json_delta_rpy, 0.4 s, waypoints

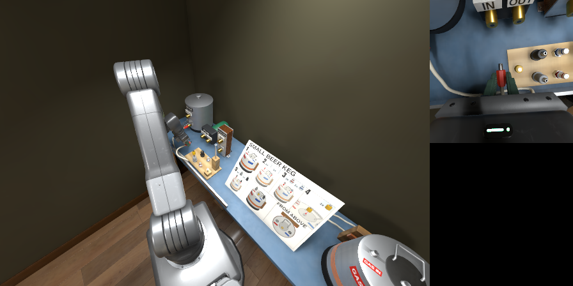R 578 -201 839, 5 -29 -96, -98 -18 0, 19. Base. Camera -96 -39 1528, 61 -34 -72, -48 -88 0

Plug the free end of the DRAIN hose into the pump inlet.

{"arm": {"position": {"x": 15.0, "y": -53.0, "z": -15.8}, "rotation": {"roll": -0.2, "pitch": -0.4, "yaw": 2.2}, "grip": 0.00}, "base": {"forward": -0.2, "left": 0.1, "turn_left": 0.0}}
